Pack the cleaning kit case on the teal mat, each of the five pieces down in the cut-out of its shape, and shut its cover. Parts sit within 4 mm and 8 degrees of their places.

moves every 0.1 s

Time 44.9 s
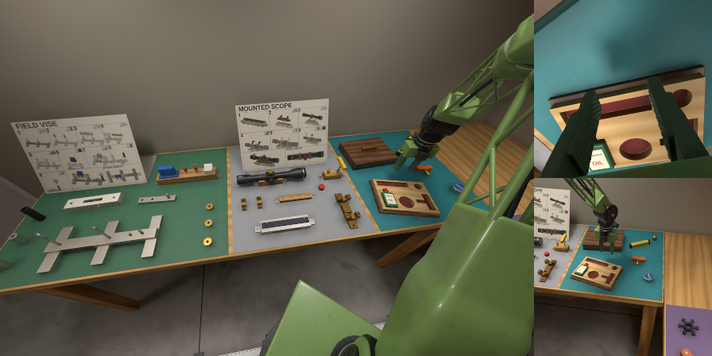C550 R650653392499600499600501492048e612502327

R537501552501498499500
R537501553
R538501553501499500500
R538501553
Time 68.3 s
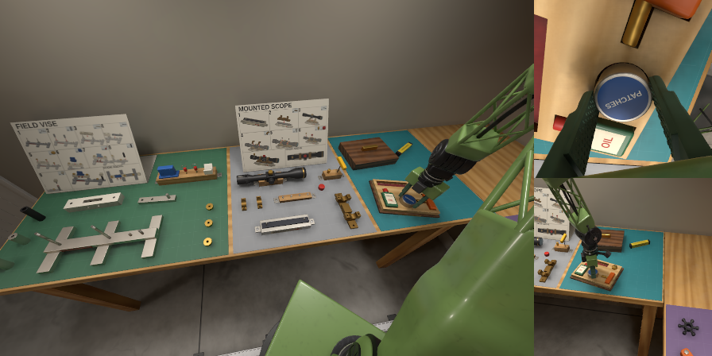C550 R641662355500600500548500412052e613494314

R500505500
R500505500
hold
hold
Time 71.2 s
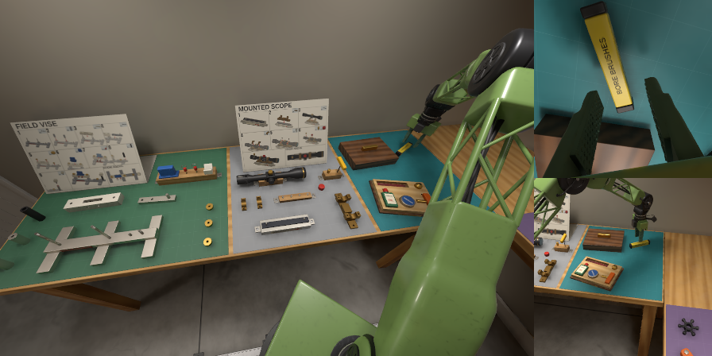C550 R681658438500600499560499420044e628536351

R508522515501499499500
R503516505
R500506500
R500503500
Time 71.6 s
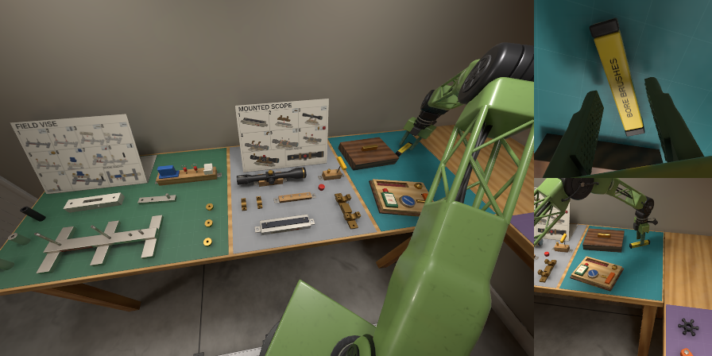C550 R682663440500600500561500421044e630542355

hold
hold
R500501500
R500503500
R499506500
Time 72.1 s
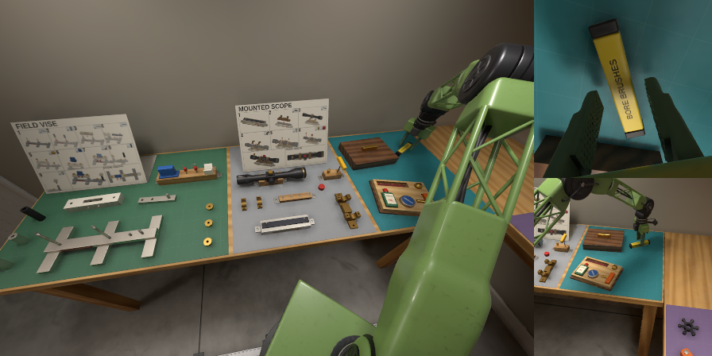C550 R682664441500600500561500421044e630542355

R499506500
R500506500
R500506500
R500506500
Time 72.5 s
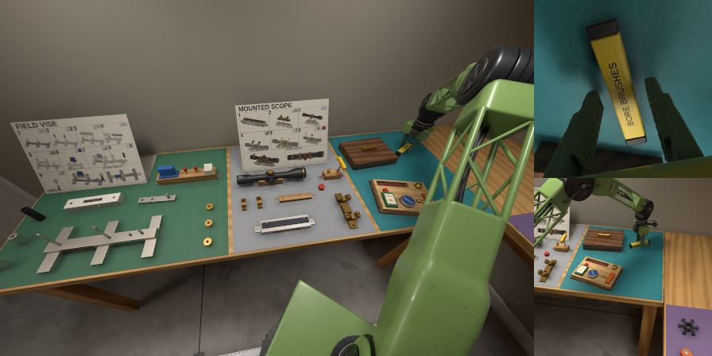C550 R682667440500600500561500421044e631544356

R500505500
R500504500
hold
R500500500
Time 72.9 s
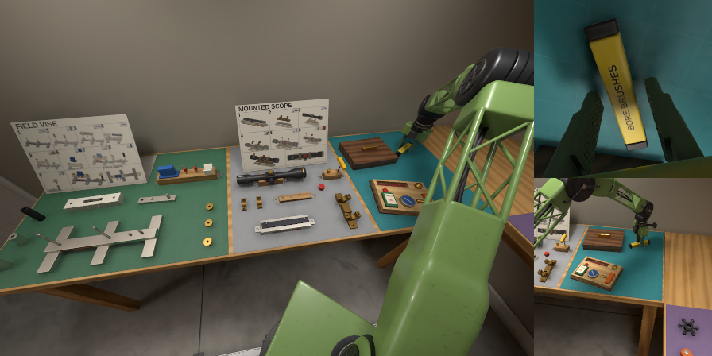C550 R682668441500600500561500421044e631544356

R500500500500500500468
hold
hold
hold
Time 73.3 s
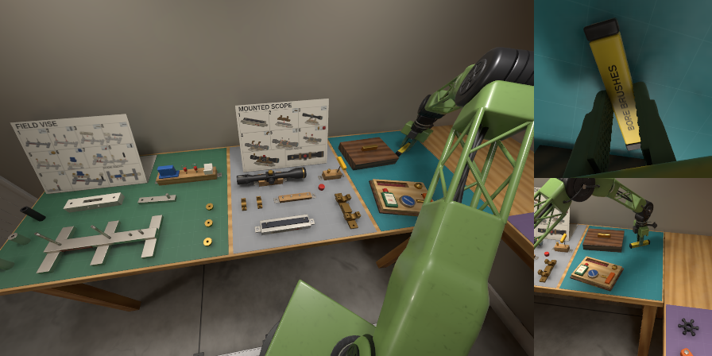C550 R682668441500600500561500421022e631544356

hold
hold
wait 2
R500491500
R499481499500501500500
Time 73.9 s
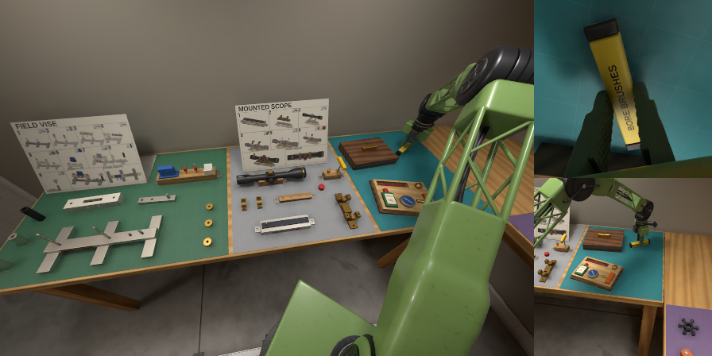C550 R682666440500600500561500421022e630544356

R494468491500504500500
R487463481500508500500
R477468467500512500500
R470482457500515501500
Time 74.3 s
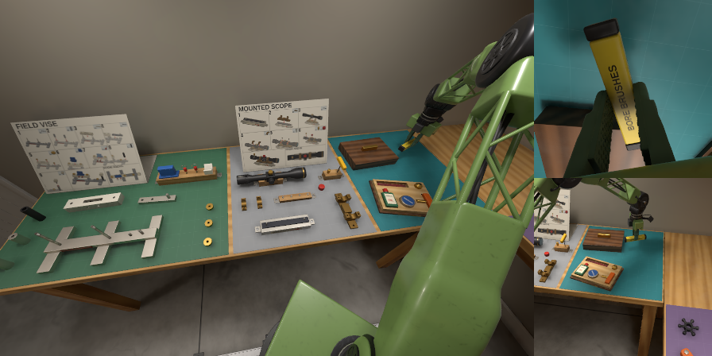C550 R674653430501600501549500413022e625529348

R467493453500516501500
R466497452499517501500
R465499453499518500500
R466500453499518500500
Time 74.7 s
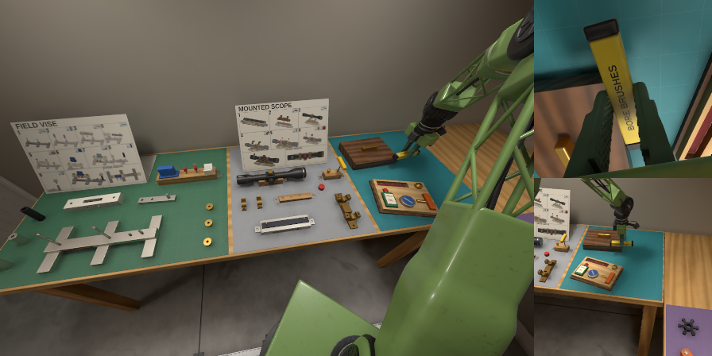C550 R659652409501600501524500403022e617513336

R466500452499518501500
R466500452499517501500
R466501452500516500500
R467503453500514500500
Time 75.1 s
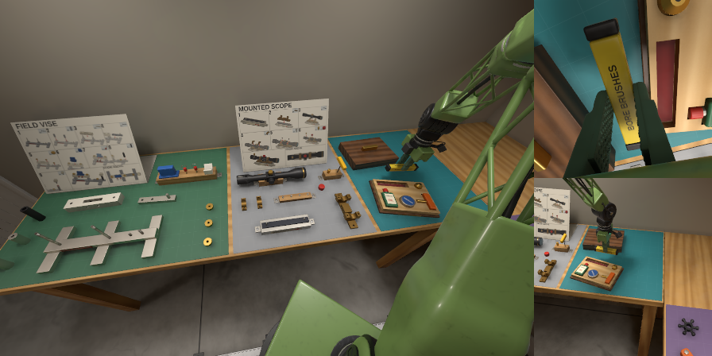C549 R644652389501600501499501400022e609500326

R472510460499511501500
R479516470499508501500
R489517485
R496513495
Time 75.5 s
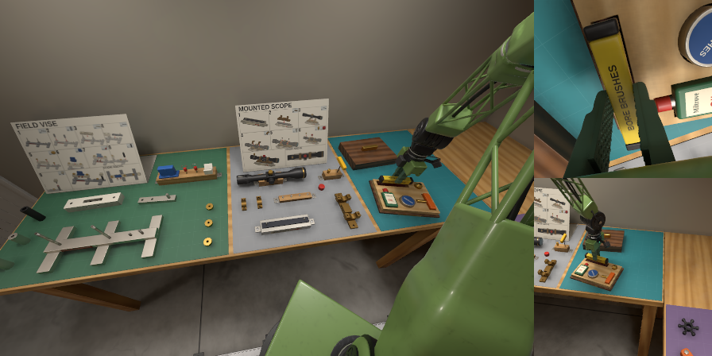C549 R637658378500600500490500401022e606497323

R500508500
hold
hold
hold
hold
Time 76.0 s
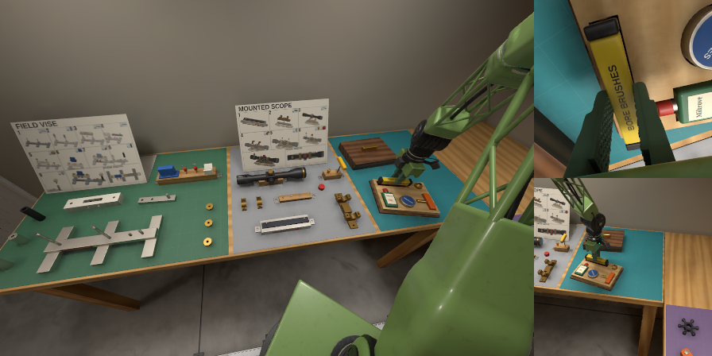C550 R637659378500600500490500400022e607498324

R500502500
R500505500
R500506501
R500505501
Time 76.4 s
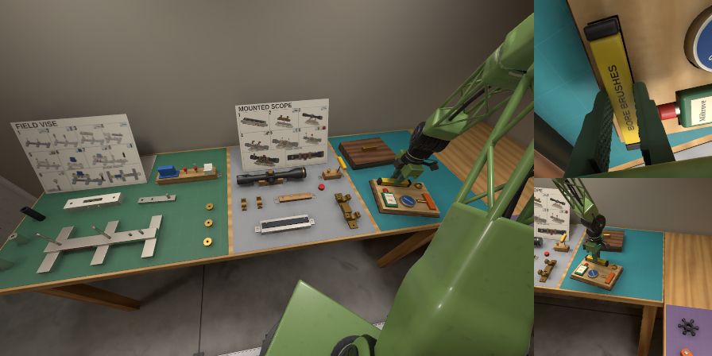C550 R637661378500600500490500400022e607499325

R500504500
R500505500
R500505500
R500505500
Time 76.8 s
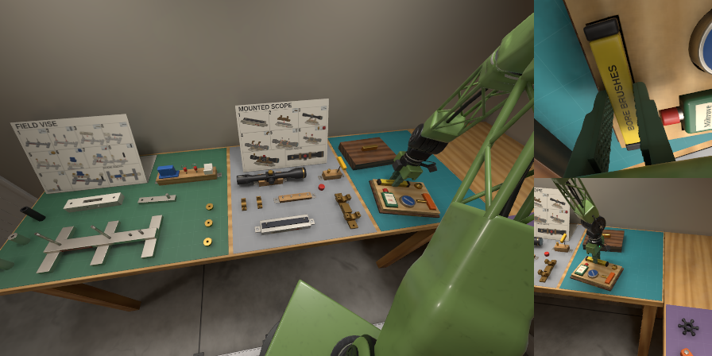C550 R637664378500600500490500400022e608501326

R500505500
R500505500
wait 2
R500501500
hold
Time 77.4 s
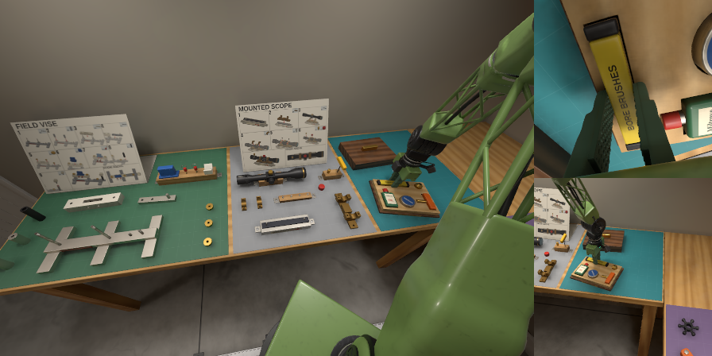C550 R637665378500600500490500400022e609502327

R500501500500500500510
R500500500500500500509
hold
hold
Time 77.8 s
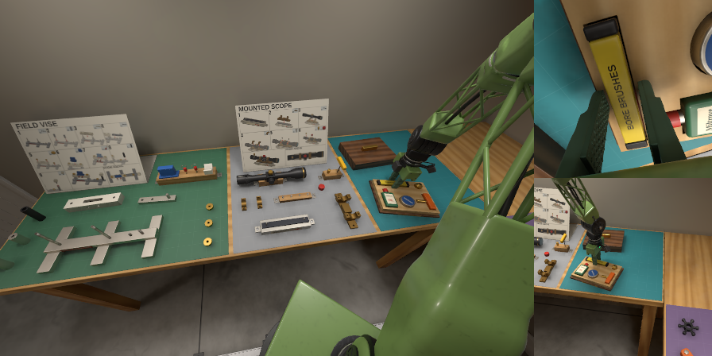C549 R637665378500600500490500400031e609501327

R500501500
hold
hold
R500492500
R500482502
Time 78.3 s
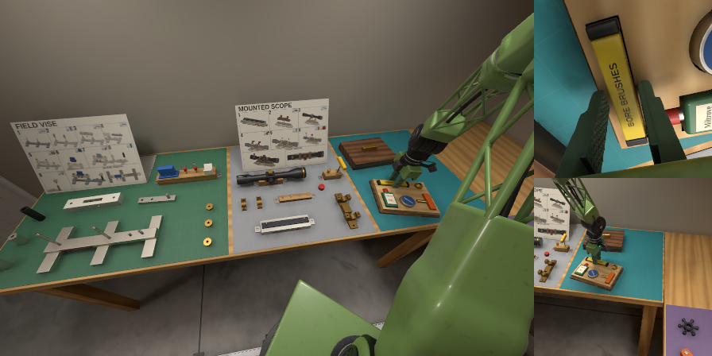C550 R637662378500600500490500400031e608501326

R498469510500498500500
R496462523500495500507
R492469538500493500500
R491482551500491500500
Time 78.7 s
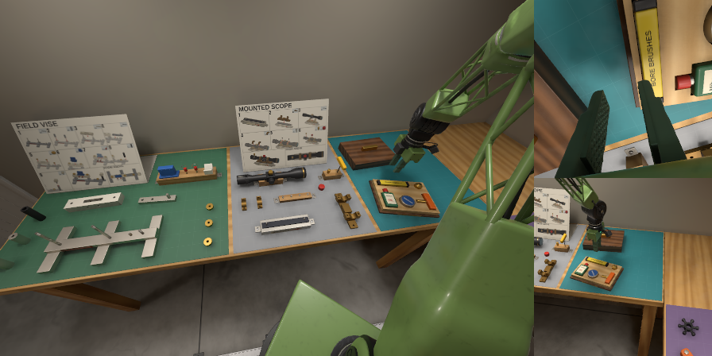C549 R635649391500600500498500400031e602496323

R490494558500490500500
R490498559500491500500
R489501559500491500500
R490504558500491500500
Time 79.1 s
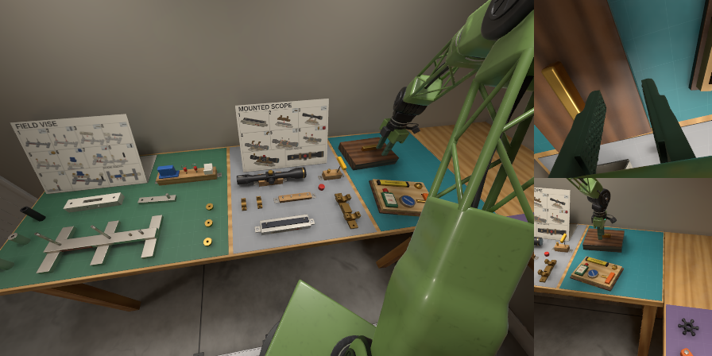C550 R630648416500600499513499401038e599505336

R491506550501493500500
R493509540501495500500
R495511523
R498512509
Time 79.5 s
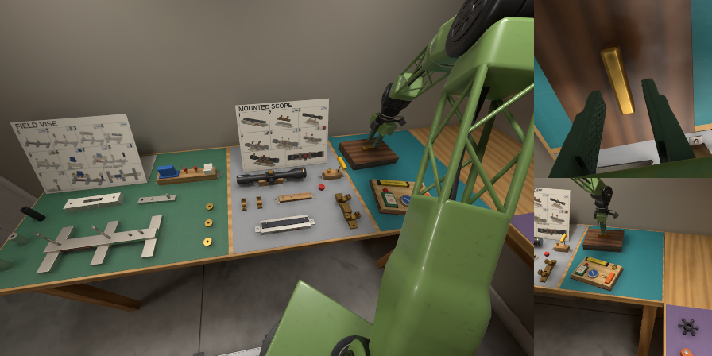C550 R628652431500600499519499402038e597514347

R500507502
hold
hold
hold
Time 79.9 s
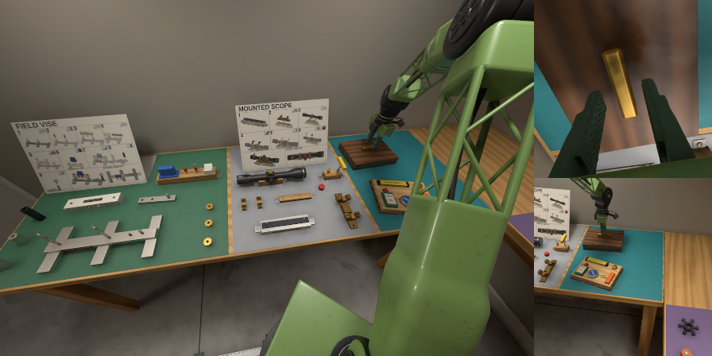C549 R628653431500600500519500402038e597515348

R501505500
R502511501
R502514501500499500500
R501514501
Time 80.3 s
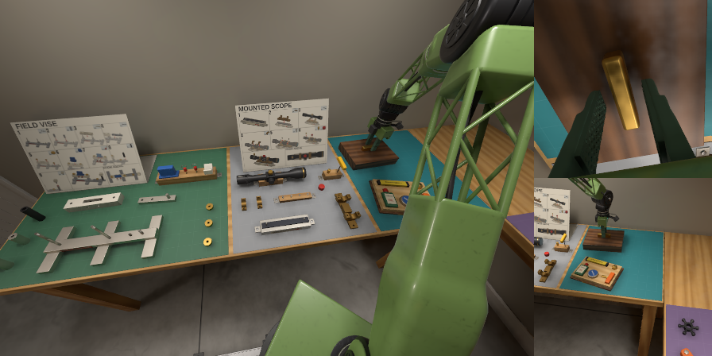C550 R628658431500600500520500402038e598517350

R500512500
R500510500
R500505500
hold
hold
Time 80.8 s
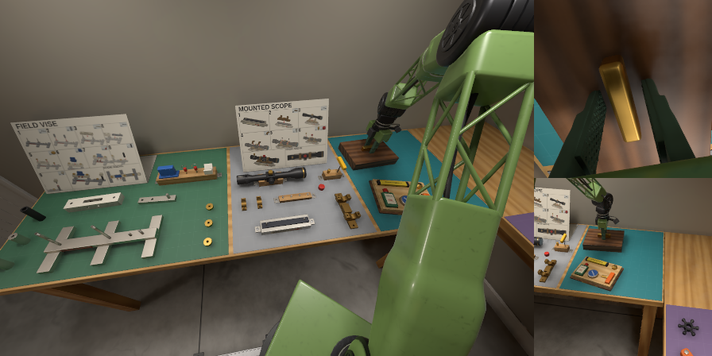C549 R628661431500600500520500402038e599519351

R500501500500500500470
hold
hold
hold
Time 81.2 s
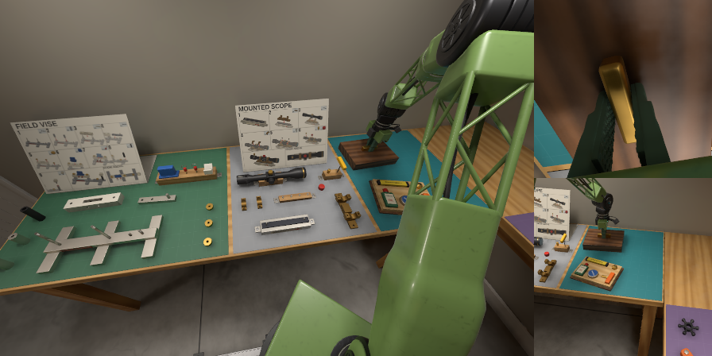C550 R628661431500600500520500402018e599519351

hold
hold
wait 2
R500492500
R500483499500501500500
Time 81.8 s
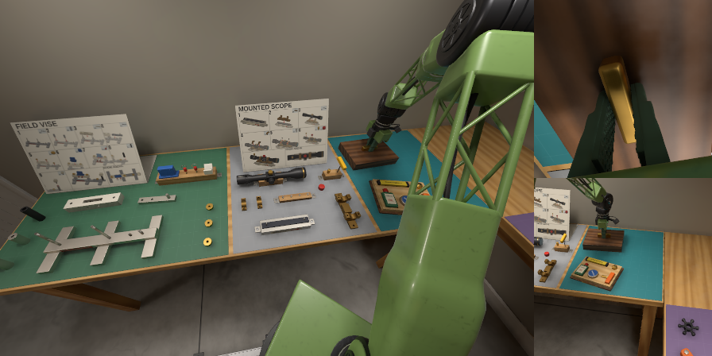C550 R628660431500600500520500402018e599519351

R502470492500502500500
R504462482500503500500
R507466468500504500500
R510478456500505500500
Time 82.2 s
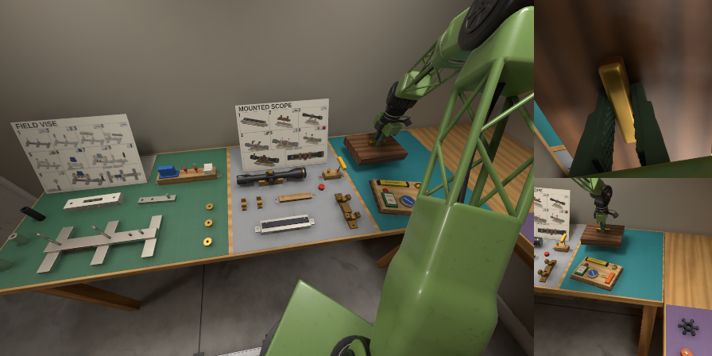C549 R630647423500600500515500401018e598509341

R512490450500506500500
R512496448499507500500
R512498448499508500500
R512499448500507500500
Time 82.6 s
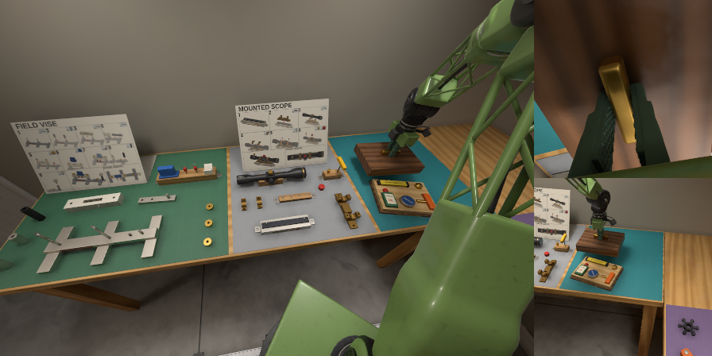C550 R635644401500600500505500400018e600499327

R511499447500507500500
R512499448499507500500
R512500448499506500500
R512500449500505500500
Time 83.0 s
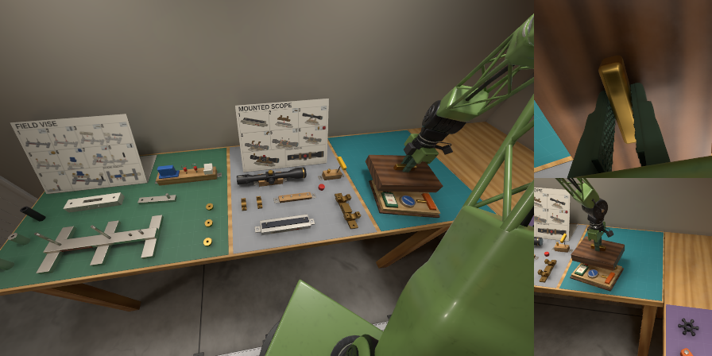C550 R640644378500600501495501400018e603491315

R510503456500504500500
R507506466499503500500
R504509481
R502509494
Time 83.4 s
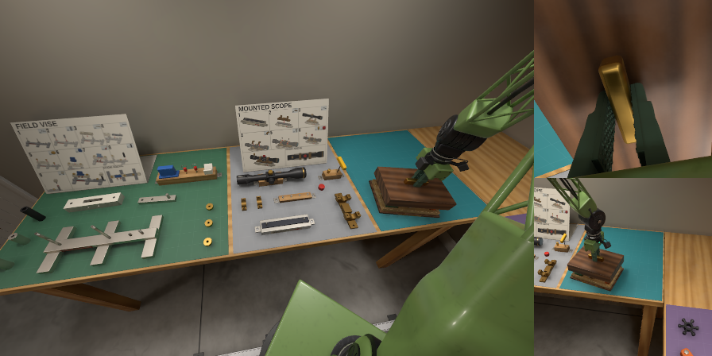C549 R643647363500600500490500400018e607489308

R500506500
hold
hold
hold
hold
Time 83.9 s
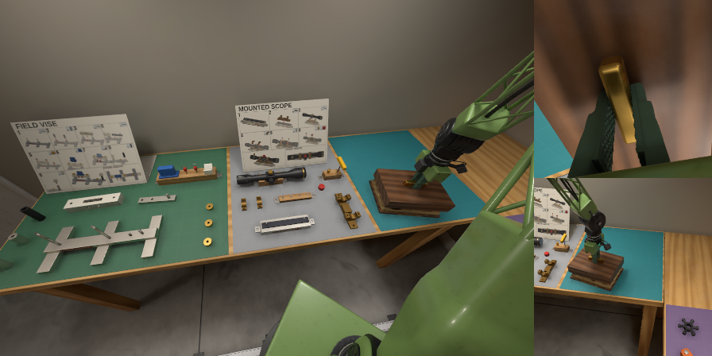C550 R643649363500600500490500400018e607489309

R500502500
R500504501
R500505501
R500504500
